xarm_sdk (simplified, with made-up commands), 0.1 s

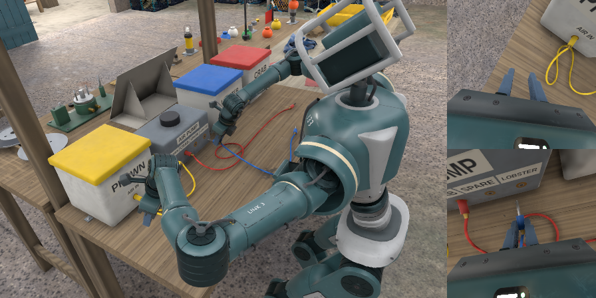R 548 -112 60, 41 -1 -91, -1 -100 1, 14. L 454 374 130, 36 11 -93, 31 -95 1, 30. Base. Camera -108 785 816, 47 -66 -58, -84 -53 -7
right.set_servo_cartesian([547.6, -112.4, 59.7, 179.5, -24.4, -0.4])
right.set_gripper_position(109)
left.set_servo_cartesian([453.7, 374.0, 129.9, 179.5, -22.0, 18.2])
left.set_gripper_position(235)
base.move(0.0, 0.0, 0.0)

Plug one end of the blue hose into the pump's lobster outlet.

right.set_servo_cartesian([552.6, -114.4, 56.7, 179.6, -24.7, -0.3])
right.set_gripper_position(3)
left.set_servo_cartesian([453.5, 374.0, 130.0, 179.5, -22.0, 18.2])
base.move(0.1, 0.0, 0.0)
